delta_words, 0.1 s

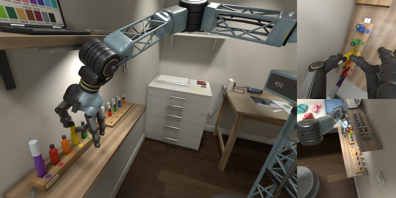R -245 325 456, -43 89 13, 90 44 -3, 18, tips 0 -23 176, 30 100 174, 0 18 177, -30 104 172. Base. Camera 443, 3 41 91, 100 -7 0

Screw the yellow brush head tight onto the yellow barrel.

R left 1 down 1 near 1 tipnear 10 cw 20 tipleft 4 close 15t500510496i500497501m500486495r500497502 B500500500
